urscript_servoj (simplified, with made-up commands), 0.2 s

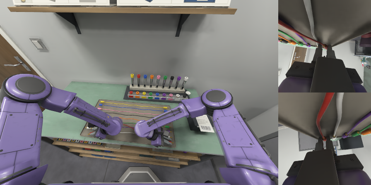R joints 95 16 57 117 -32 -138 70, 303 -175 22, -10 -76 -64, 99 -13 -1, 13. L joints 116 22 34 126 -62 -109 34, 360 285 23, 9 76 -64, -99 12 0, 19. Torso joints 732. Base. Head 0 46. Camera 131 0 619, 70 0 -72, 0 -100 0
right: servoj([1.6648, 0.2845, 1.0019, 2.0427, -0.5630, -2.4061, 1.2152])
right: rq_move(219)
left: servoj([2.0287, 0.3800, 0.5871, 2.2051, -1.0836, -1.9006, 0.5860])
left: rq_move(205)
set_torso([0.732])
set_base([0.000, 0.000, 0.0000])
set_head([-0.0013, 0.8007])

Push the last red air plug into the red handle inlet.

right: rq_move(255)
left: servoj([2.0286, 0.3804, 0.5869, 2.2045, -1.0838, -1.9006, 0.5851])
left: rq_move(255)
set_base([0.000, 0.000, -0.0001])
